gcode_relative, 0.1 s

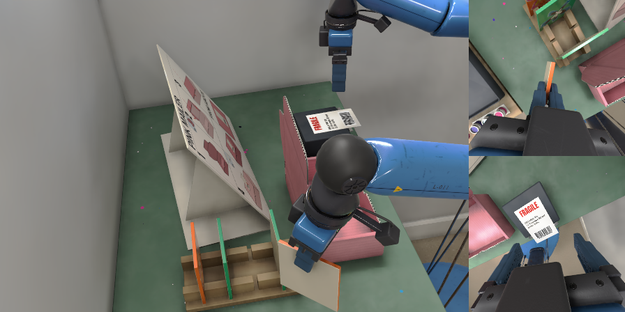R 413 -206 191, 0 0 -100, 0 -100 0, 94. L 447 319 172, 23 -9 -97, -42 -91 -2, 10. Base. Camera 404 831 815, 20 -74 -64, -98 -18 -10

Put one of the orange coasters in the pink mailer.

T2 G91 G1 X-16.2 Y-6.4 Z2.8 A-0.5 B-0.3 C4.1 S0.0
